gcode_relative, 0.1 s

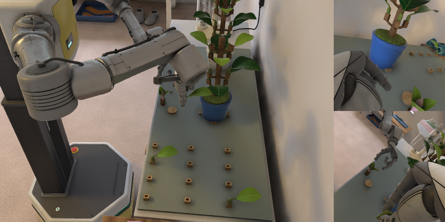R 534 -300 294, 4 1 -100, -7 100 0, 0, tips 16 38 134, 18 60 136, 7 48 68, -12 46 60. L 477 55 80, -23 -78 -58, -96 29 0, 32, tips 13 -17 134, 17 -85 136, 6 -47 80, -11 -43 71. Base. Camera 509 -1104 998, -2 73 -68, 100 2 -1

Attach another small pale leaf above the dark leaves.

T1 G91 G1 X14.3 Y20.1 Z15.5 A0.1 B0.2 C-1.5 S0.0
T2 G91 G1 X0.0 Y0.0 Z0.0 A0.0 B0.0 C0.0 S32.4
